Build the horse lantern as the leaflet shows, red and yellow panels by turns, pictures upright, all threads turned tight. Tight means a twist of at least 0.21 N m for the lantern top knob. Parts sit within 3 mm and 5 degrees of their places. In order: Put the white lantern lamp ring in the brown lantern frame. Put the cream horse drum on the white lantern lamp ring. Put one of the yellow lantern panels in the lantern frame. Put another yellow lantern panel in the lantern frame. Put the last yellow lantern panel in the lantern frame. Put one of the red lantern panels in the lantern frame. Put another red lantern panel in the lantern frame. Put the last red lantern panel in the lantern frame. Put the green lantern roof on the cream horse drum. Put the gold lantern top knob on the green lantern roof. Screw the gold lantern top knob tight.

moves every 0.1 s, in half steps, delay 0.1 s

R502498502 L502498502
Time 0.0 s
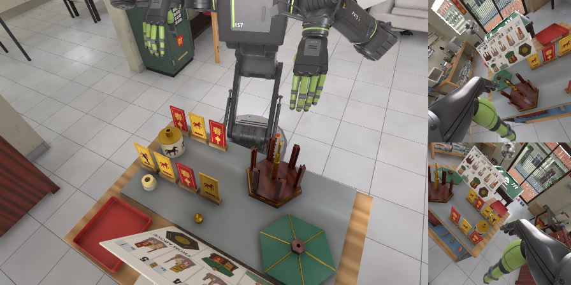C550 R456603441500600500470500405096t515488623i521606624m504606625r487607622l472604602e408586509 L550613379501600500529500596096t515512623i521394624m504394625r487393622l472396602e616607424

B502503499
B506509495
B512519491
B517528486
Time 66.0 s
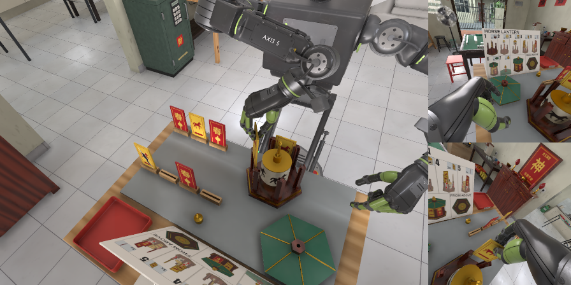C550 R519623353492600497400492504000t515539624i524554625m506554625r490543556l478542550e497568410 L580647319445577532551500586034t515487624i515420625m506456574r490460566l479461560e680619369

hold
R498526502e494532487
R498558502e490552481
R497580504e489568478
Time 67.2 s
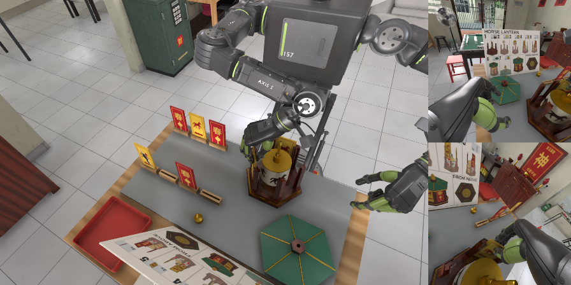C550 R519649353491600497400491505000t515539624i523554625m506554625r490543556l478542550e493591404 L580647319445577532551500586034t515487624i515420625m506456574r490460566l479461560e680618369

hold
Rt501509497i499495498m500497499
Rt500503499i500498499m500499499
R500502502t500499500i500501500m500501500
R499494504t500497500i500504500m500503500
R497470506500498500500t500495500i500505500m500505500e503464504
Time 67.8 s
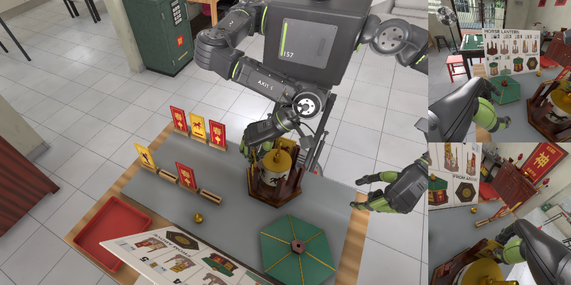C550 R519650353491600497400492505002t515538625i524554625m506555625r490543556l478542550e493592404 L580647319445577532551500586034t515487624i515420625m506456574r490460566l479461560e680619369

R492444511500494500500t500486500i500515500m500514500r500498504l500498504e500432514
R476442531500484500500t500488500i500512500m500512500l500499503e477418533
R459454551500472498500t500492500r500498507l501498506e450418556
R447470562502466498500r500499504l501499503e435440566
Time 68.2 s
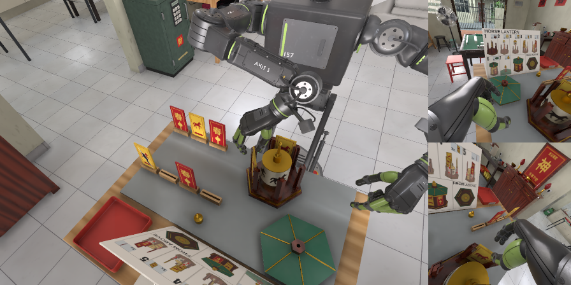C550 R515640357492600496400491496027t515525625i524568625m506568625r490541559l478541553e491580408 L580647319445577532551500586034t515487624i515420625m506456574r490460566l479461560e680619369

R445480563502466498500r500500504l500500502e424476569
R447488562502466498500r500500502l500500502e422496572
R448490560502466498500r500500502
R447492562502466500500r500500502
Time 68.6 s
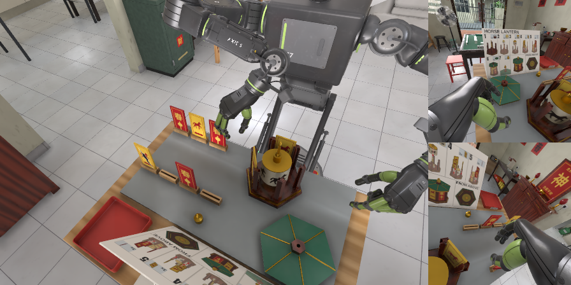C550 R504637370494600496405493470029t515524625i524569625m506569625r490541564l478540557e475572424 L579647319445577532551500586034t515487624i515420625m506456574r490460566l479461560e680619369

R447494564500466500500l500500502
R447498564500466500500r500499501
R447502564502464500500l501500501e445514612
R447504562502464500500
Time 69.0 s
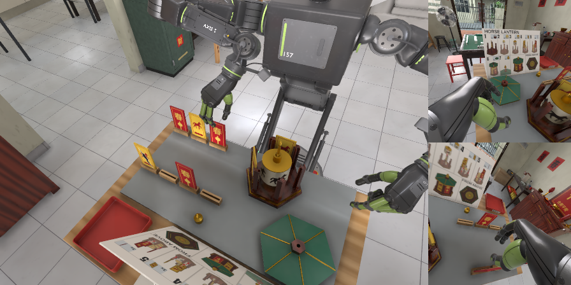C550 R492636383495600495416493446029t515524625i524569625m506569625r490540566l478539559e460573445 L580647319445577532551500586034t515487624i515420625m506456574r490460566l479461560e680619369

R450506560502466498500
R449508562502466498500
R449512562500466500500
R450522560500466500500
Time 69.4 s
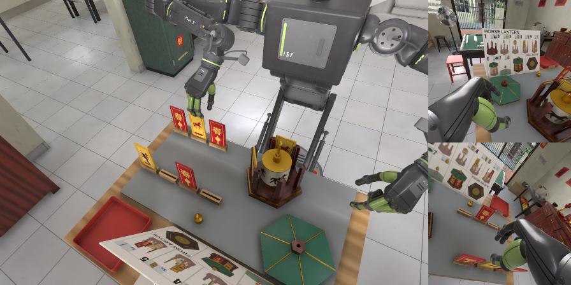C550 R481638396497600495433495426029t515524625i524569625m506569625r490540566l479539559e451581472 L580647319445577532551500586034t515487624i515420625m506456574r490460566l479461560e680619369

R453532554502470500500
R469540536502480500500
R488538517
R499524504500498500500
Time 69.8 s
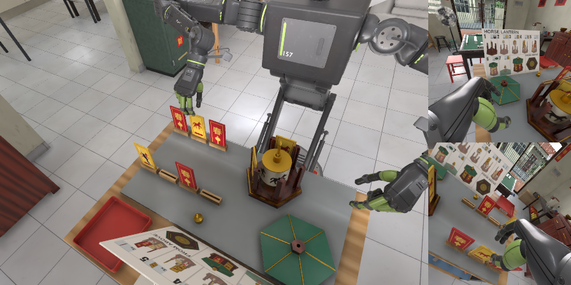C550 R473646405498600496448495415029t515524625i524569625m506569625r490540566l479539559e451593496 L579647320445577532551500586034t515487624i515420625m506456574r490460566l479461560e680619369

hold
hold
hold
hold
R500498502
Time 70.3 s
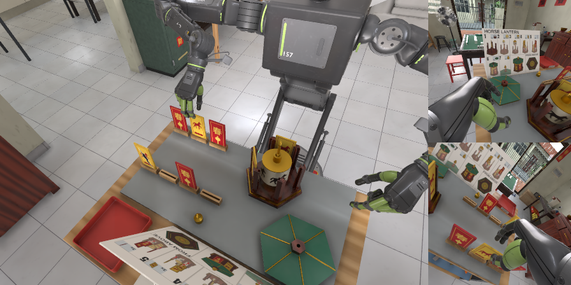C550 R473648405498600496448495415029t515524625i524569625m506569625r490540566l479539559e451595497 L579647319445577532551500586034t515487624i515420625m506456574r490460566l479461560e680619369

R500498500
hold
R500498500
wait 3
R502514502496498501500t500506500i500496500m500495500
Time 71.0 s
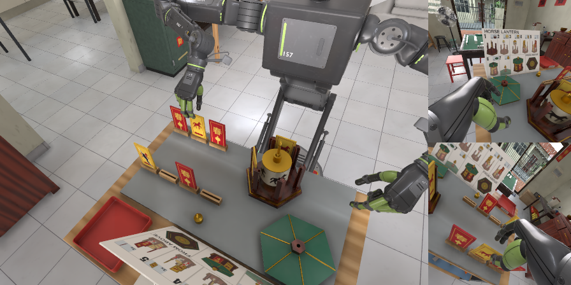C550 R473648405498600496448495415029t515524625i524569625m506569625r490540566l479539559e451595497 L579647319445577532551500586034t515487624i515420625m506456574r490460566l479461560e680619369

R501530504494498501500
R501534504t500506500i500495500m500495500
R499528504t500505500i500495500m500495500e500500498
R500516502t500505500i500495500m500495500
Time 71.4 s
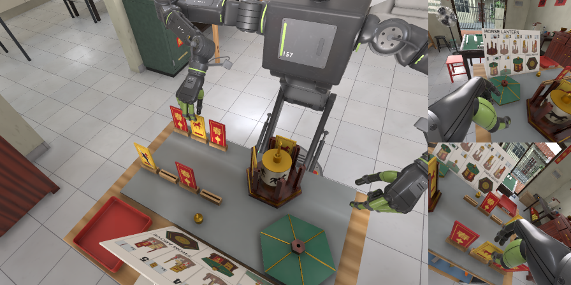C550 R473653405497600493449493414020t515530625i524565625m506564625r490540566l479539559e451597498 L579647319445577532551500586034t515487624i515420625m506456574r490460566l479461560e680619369

R500504500t500505500i500495500m500495500
Rt500505500i500495500m500495500
R500498502t500505500i500495500m500495500
Rt500505500i500495500m500495500
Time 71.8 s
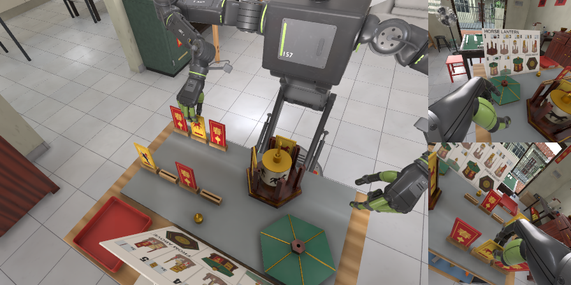C550 R473655405497600493449493414008t515536625i524558625m506558625r490540566l479539559e451596497 L579647319445577532551500586034t515487624i515420625m506456574r490460566l479461560e680619369

Rt500506500i500495500m500495500
Rt500502500i500496500m500499500
R500494502t500507498i499498499m500498499
R500470502t501511496i499497498m499496498r500500498l500500498
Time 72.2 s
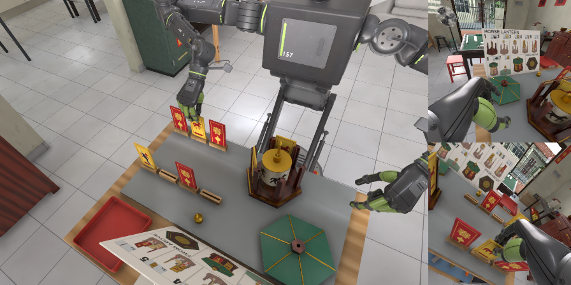C550 R473655405497600493449493414001t515538626i524554626m507554626r490540566l479539559e451596497 L579647319445577532551500586034t515487624i515420625m506456574r490460566l479461560e680619369

R500442502t501514494i498496497m499494496r500500497
R502416502t501512495i499494497r500500497l501500497
R502400502t501513496i499493498m500493497r500500497
R502390500r500500497l501500498
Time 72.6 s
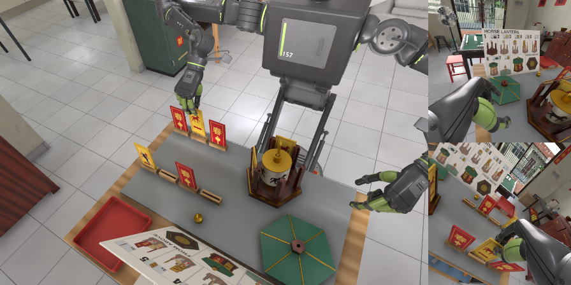C550 R473644405497600493449492415000t515540624i523555625m506554625r490540563l479540557e452594499 L579647319445577532551500586034t515487624i515420625m506456574r490460566l479461560e680619369

R504390497500498500500t501513496r500500497l500500498
R521400481500490500500e502446470
R541412463502482500500r500500497l500500498e501434448
R557426447502476500500e503432432
